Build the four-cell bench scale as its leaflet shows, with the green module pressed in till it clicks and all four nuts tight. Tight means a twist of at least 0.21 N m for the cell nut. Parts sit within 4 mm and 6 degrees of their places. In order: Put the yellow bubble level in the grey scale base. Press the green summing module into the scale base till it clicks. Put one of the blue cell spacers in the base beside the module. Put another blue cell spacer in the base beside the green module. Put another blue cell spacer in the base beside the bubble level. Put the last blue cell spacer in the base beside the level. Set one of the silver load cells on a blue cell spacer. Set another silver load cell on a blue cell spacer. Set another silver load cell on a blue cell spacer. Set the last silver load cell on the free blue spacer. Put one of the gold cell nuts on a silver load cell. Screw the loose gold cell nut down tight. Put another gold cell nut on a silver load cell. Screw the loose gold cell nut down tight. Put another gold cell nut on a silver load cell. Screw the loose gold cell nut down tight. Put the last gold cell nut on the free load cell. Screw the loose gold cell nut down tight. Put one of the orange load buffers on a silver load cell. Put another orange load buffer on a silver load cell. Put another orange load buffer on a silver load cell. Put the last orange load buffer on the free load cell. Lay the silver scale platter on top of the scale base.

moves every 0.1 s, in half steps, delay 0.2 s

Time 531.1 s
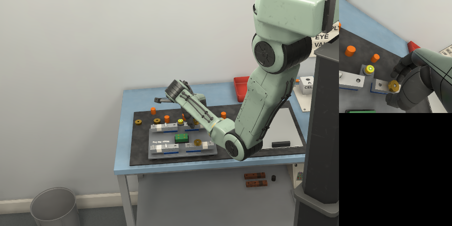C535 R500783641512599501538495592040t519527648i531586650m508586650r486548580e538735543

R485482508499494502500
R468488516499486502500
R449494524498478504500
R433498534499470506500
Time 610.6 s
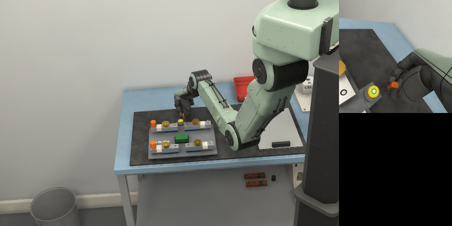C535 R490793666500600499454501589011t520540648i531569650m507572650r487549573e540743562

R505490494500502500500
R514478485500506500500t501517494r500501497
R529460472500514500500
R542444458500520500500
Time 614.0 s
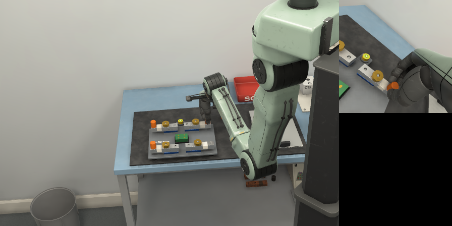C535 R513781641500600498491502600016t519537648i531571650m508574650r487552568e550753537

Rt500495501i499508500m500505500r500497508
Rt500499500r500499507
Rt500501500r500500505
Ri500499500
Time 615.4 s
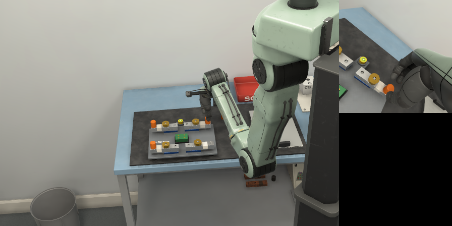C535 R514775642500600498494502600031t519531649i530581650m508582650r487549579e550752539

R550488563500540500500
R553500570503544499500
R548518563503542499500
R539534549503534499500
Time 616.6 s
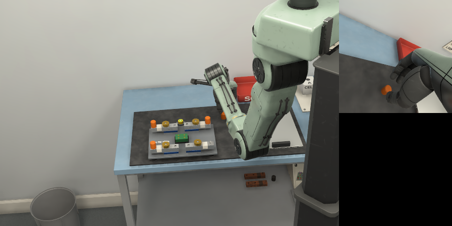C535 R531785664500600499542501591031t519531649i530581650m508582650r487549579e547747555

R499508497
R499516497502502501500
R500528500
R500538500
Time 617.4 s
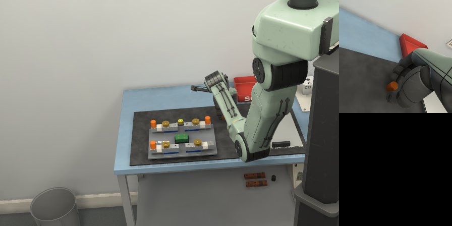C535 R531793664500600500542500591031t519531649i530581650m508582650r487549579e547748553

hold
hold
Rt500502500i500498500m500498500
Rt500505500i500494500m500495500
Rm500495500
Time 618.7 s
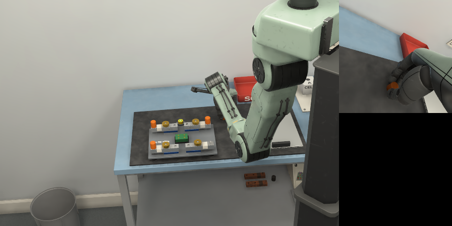C535 R531793663500600500542500591014t519538649i531570650m508572650r487549579e547748552

Rr500500497
Ri498489496m500490496r500500497
Rr500500497
Rr500501497
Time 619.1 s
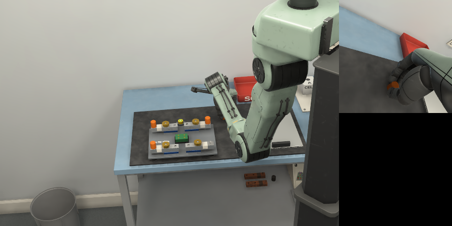C535 R531793663500600500542500591011t520540648i531569650m507572649r487549575e547748552

Rr500501497
R498498499
R498490490r500501497
R495476478
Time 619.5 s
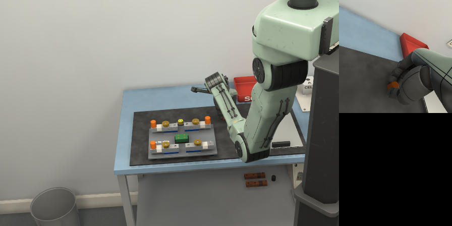C535 R531793663500600500542500591011t520540648i531569650m508572650r487550571e547748552

R488456456
R481438438r500501498
R476432420
R472434409
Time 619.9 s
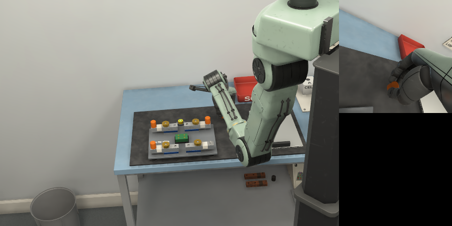C535 R529786657500600501543499590011t520540648i531569650m508572650r487551568e548749549

R470452404
R471472402
R471488402
R470498404
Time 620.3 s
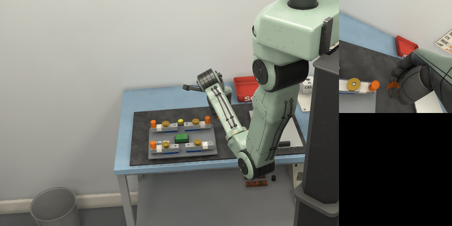C535 R523774637500600502543499591011t520540648i531569650m508572650r487551567e548752538

R473502407
R476504415
R480508435
R488514456
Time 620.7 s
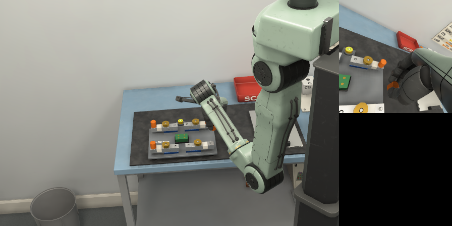C535 R517773616500600502543499590011t520540648i531569650m508572650r487551567e553755525

R493522477
R495522491
R499514497
hold
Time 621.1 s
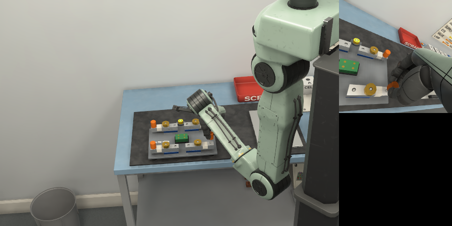C535 R515776608500600501543499590011t520540648i531569650m508572650r487551567e556755519

R500500500
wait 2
R498502499501498498500
R498504499
R498510499501500498500
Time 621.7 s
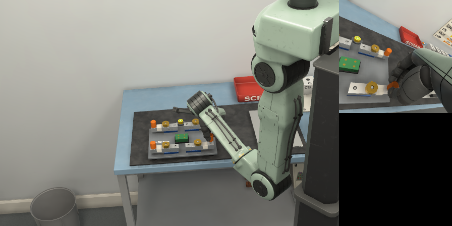C535 R514777607500600500542500591011t520540648i531569650m508572650r487551567e557755518

R500514500
R500516500
R500512500
R500506500
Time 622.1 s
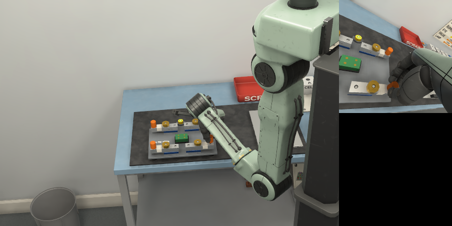C535 R514779607501600501542499591011t520540648i531569650m508572650r487551567e557755518

R500502500
hold
hold
Rt502516495i498491497m500492496
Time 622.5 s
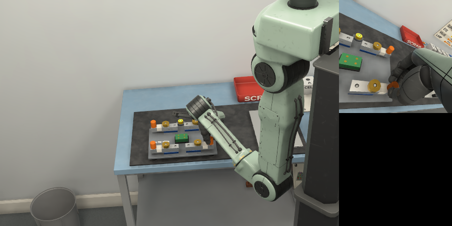C535 R514781607501600501542499591011t520540648i531569650m508572650r487551567e558755517

Rt501505499i499497499m500497499
Rt500499500i500501500m500501500
hold
Ri500501500m500501500
Rt500500499i500501500m500501500
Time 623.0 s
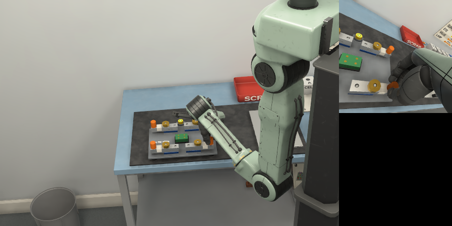C535 R514781607501600501542499591014t520538648i531571650m508573650r487551567e558755517

Rt500497500i500503500m500503500
Rt500494500i500507500m500505500r500499504
Ri499507500m500505500r500498506
Rt500498501m500502500r500499506
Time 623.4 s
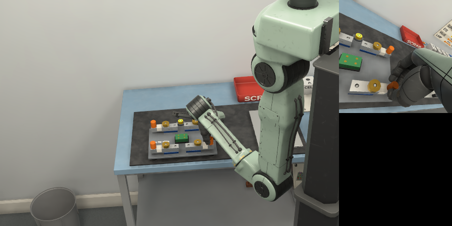C535 R514781607501600501542499591019t519537648i531573650m508576650r487551567e558755517

Ri500501500r500499507
Rt500501500r500499506
Rr500499505
hold
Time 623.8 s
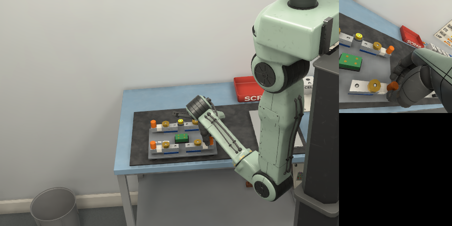C535 R514781607501600501542499591027t519533649i531579650m508579650r487549576e558755517

R500498500
R500490500
R502478501
R509464509497498501500
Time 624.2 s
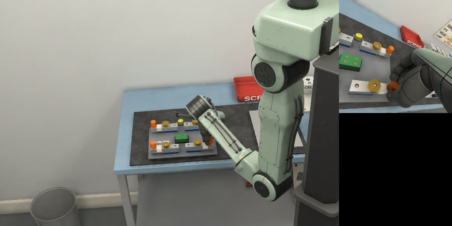C535 R514781607501600501542499591026t520534648i531579650m508579650r487549579e558755517

R519456520495496502500
R536466537492492503500
R553484552489490504500
R562494561487488505500
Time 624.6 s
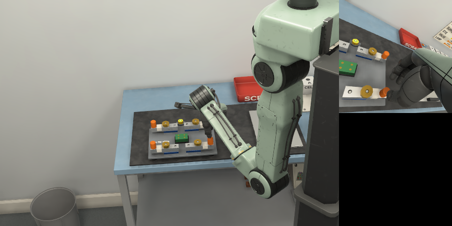C535 R517773610500600498540502592026t519534648i531579650m508579650r487549579e556755520

R566498562487486505500
R568500566485486504500
R573500570485486504500
R576500574485486504500
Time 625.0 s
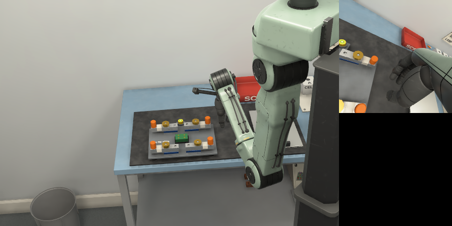C535 R531772623496599487530513595026t519534648i531579650m508579650r487549579e553754529

R577500576483486503500
R575500575483486503500
R576500574485486504500
R574500573486486502500
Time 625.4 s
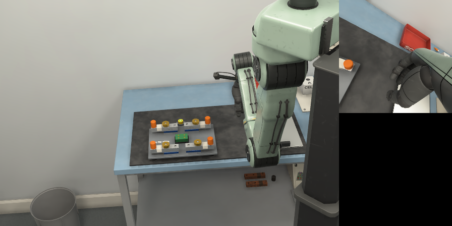C535 R548772639495596473518528594026t519534648i531579650m508579650r487549579e555750547

R574498573484486501500
R570500571485486499500
R566500567487486500500
R558506559488488501500
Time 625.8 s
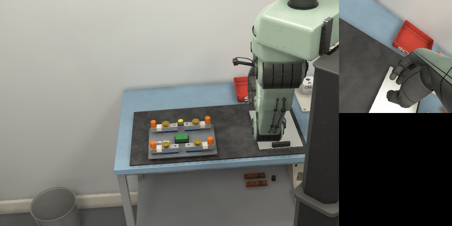C535 R565772654497591459507541591026t519534648i531579650m508579650r487549579e562741568

R551518551489490499500
R542532542492492498500
R526550530496494498500
R514558518
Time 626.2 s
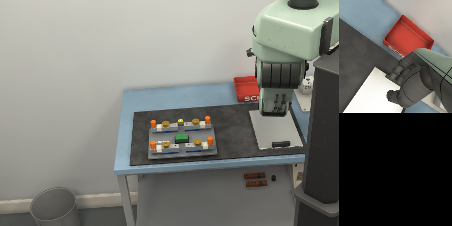C535 R577775666500586449498551586026t519534648i531579650m508579650r487549579e569728585

R504546506
R500528500
R496514498
R498504499501500498500
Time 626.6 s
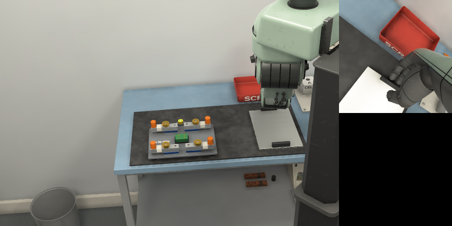C535 R581785670501585448497552585026t519534648i531579650m508579650r487549579e571723590

hold
hold
R497508501
R499516502
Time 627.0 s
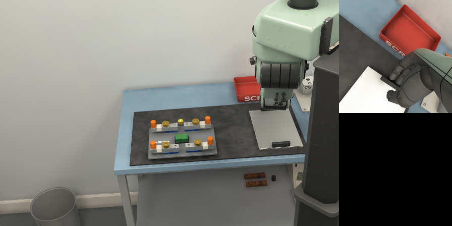C535 R581786670502586448497552585026t519534648i531579650m508579650r487549579e571724589

R500528500
R500538500
R500534500
R500520500
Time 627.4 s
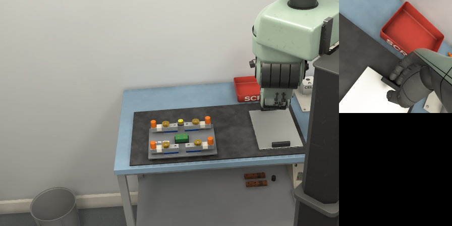C535 R581791670502585448497552585026t519534648i531579650m508579650r487549579e571724589

R500510500
hold
hold
Rt500501500i500500501m501500500
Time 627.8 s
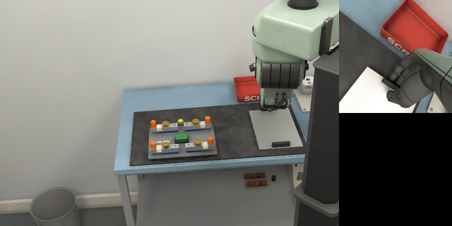C535 R580794670502586449497551586024t519534648i531577649m508577649r487549579e571723590

Rt500504500i500497500m501496500
Ri500496500
Rt500504500i500496500m500496500
Rt500499500i500496500m500496500
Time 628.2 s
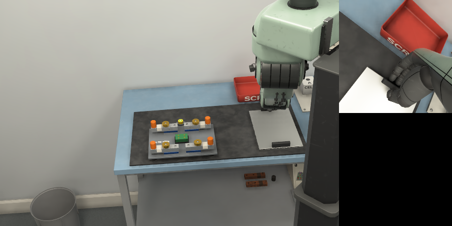C535 R580794670502586449497551586021t520535648i531575650m508576649r487549579e571724589

Rt500498500i500496500m500496501
Rt500501500i500501500m500501500
Rt500506499i499499499m499500499
Rt500508498i499499499m499499499r500500496
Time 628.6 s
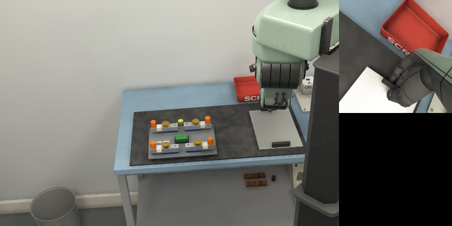C535 R581794670502586449497551586017t520535649i531570650m509571650r487549579e571724589

Ri499497499
Rt501505499
Rt501507499i500495499m500496499r500500497
Rt501509498m500496498r500501497
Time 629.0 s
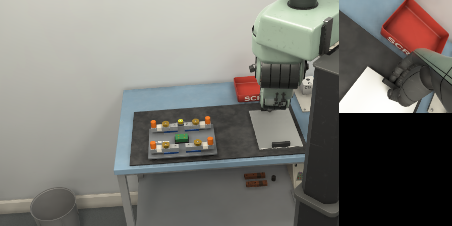C535 R580794670502586449497551586015t519537648i530571649m508572649r487549576e571724589

Rt501510497m500495498
Rt501511497i499495498
Rt501512497i499494498m500494498
R501498498t501513497
R501494498496500500500t501514496i499493498m499493497
R501492498491500500500
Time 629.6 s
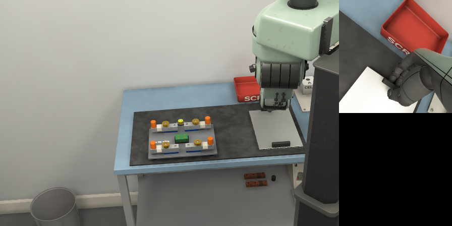C535 R581795670502586449497551586014t520538648i531570649m508572649r487550573e571724589

R500488500491500500500t501515495i498492497m499491496
R499482502491500500500
R499480502492500498500t501518494i498491497r500500499
R499476502494500499500t502521493
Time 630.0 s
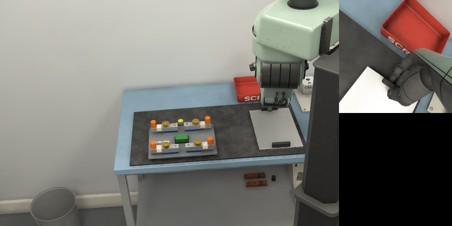C535 R581794670502584446497554584015t519537649i531570650m508572649r487550573e571722591

R498476499
R500472500496500500500t502524493i499491497m500489496r500501499
R500476500
R500480500t502526491i498490496r500501499
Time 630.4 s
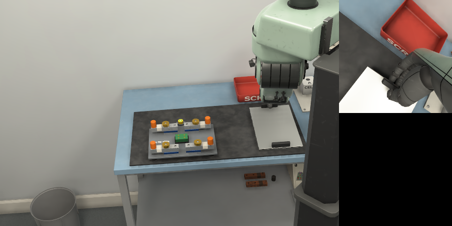C535 R581789670502583444497556583017t519536649i530570650m508573649r487550572e571720592

R499488497t502528490i498489496m499487495r500500499
hold
R500496500491500500500t503530489i498489496r500500499
R500496500m498486494
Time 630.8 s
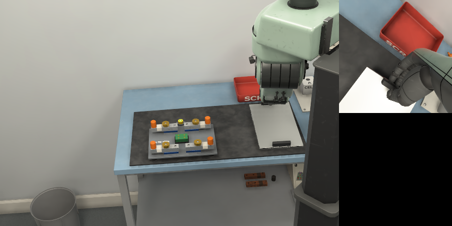C535 R581786670502583444497556583017t519535649i531570649m509573650r487551571e571721592

Rt503531489i498488496m498485494r500501499
Rt503532488i498487495r500501499
R499494497494500499500
Rt503534487i498486495m500484493r500500499
